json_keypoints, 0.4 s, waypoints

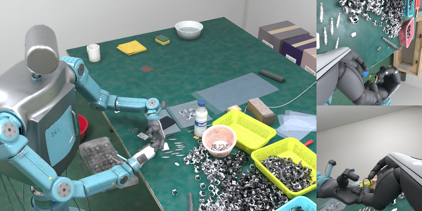R 458 221 121, 0 98 -18, 82 10 56, 9, tips 18 30 107, 18 62 108, 6 44 65. L 454 220 121, -1 -99 15, -56 13 81, 21, tips 17 -22 107, 17 -71 108, 6 -44 74. Camera 980 -1091 1311, -29 77 -57, 94 34 -1
{"right": {"points": [458.6, 103.3, 141.9, 446.7, 219.9, 112.5, 470.3, 222.8, 128.6], "thumb": [17.6, 29.5, 107.1], "index": [18.1, 62.2, 108.0], "middle": [6.3, 44.3, 64.6]}, "left": {"points": [455.2, 338.9, 102.6, 443.0, 223.0, 137.5, 465.9, 217.7, 104.5], "thumb": [16.6, -22.0, 106.6], "index": [16.7, -71.3, 107.9], "middle": [6.1, -43.8, 74.5]}}

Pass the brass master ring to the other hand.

{"right": {"points": [458.6, 103.3, 142.0, 450.4, 220.4, 114.9, 466.8, 222.4, 126.1], "thumb": [17.5, 31.9, 105.4], "index": [19.0, 58.2, 105.7], "middle": [6.3, 44.3, 64.5]}, "left": {"points": [455.0, 328.6, 104.5, 442.8, 212.6, 139.1, 465.7, 207.4, 106.0], "thumb": [16.7, -21.9, 106.6], "index": [16.0, -71.6, 107.3], "middle": [6.1, -44.0, 74.6]}}
